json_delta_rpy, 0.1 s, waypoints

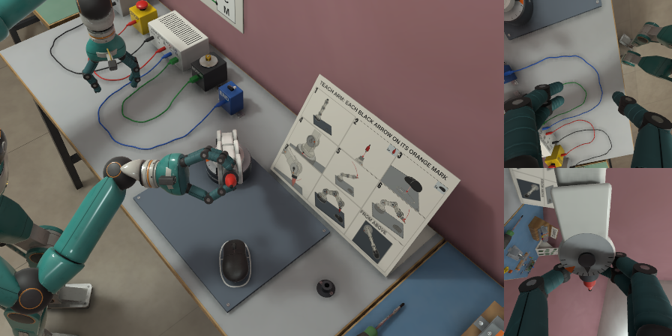R 693 -63 284, 99 -8 14, -7 56 83, 30, tips 0 -24 145, 12 24 146, -12 23 146. L 385 250 233, -2 0 -100, -92 -38 2, 72, tips 0 45 145, 12 -44 147, -12 -44 146. Base. Camera 765 -681 1123, -2 61 -79, 100 4 0

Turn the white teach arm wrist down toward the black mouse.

{"right": {"position": {"x": -0.4, "y": -0.8, "z": -1.3}, "rotation": {"roll": 0.5, "pitch": -0.1, "yaw": -0.8}, "grip": 0.11, "thumb": {"thumb_x": 0.0, "thumb_y": 23.6, "thumb_z": -10.3}, "index": {"index_x": 0.0, "index_y": -17.9, "index_z": -6.4}, "middle": {"middle_x": 0.0, "middle_y": -16.3, "middle_z": -5.8}}, "left": {"position": {"x": -0.2, "y": -0.4, "z": 0.3}, "rotation": {"roll": 0.2, "pitch": -0.2, "yaw": 0.0}, "thumb": {"thumb_x": 0.0, "thumb_y": 0.2, "thumb_z": 0.0}, "index": {"index_x": 0.0, "index_y": -0.3, "index_z": 0.0}, "middle": {"middle_x": 0.0, "middle_y": 0.4, "middle_z": 0.0}}, "base": {"forward": 0.0, "left": 0.2, "turn_left": 0.0}}
